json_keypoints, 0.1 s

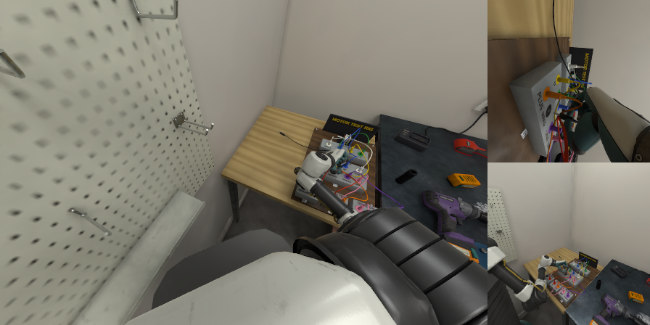R 271 -572 87, -47 -66 -59, 79 -61 5, 0, tips 18 35 106, 19 55 108, 7 45 63, -10 43 56, -22 42 51. Base. Head -22 53. Camera 60 -33 666, 55 -22 -81, -37 -93 0
{"arm": {"points": [327.6, -492.9, 157.3, 263.3, -565.6, 86.1, 279.2, -577.9, 87.1], "thumb": [18.1, 35.1, 106.1], "index": [19.0, 55.5, 108.2], "middle": [6.8, 45.0, 62.7], "ring": [-9.9, 42.7, 55.6], "little": [-22.5, 41.8, 51.0]}, "base": [0.0, 0.0, 0.000], "head": [-0.382, 0.931]}

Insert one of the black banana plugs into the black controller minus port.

{"arm": {"points": [328.3, -492.8, 157.0, 263.9, -565.5, 85.7, 279.8, -577.7, 86.7], "thumb": [18.7, 43.1, 102.1], "index": [20.4, 47.2, 103.2], "middle": [6.8, 44.5, 63.0], "ring": [-10.1, 42.5, 55.8], "little": [-22.1, 41.8, 51.2]}, "base": [0.2, -0.1, 0.000]}
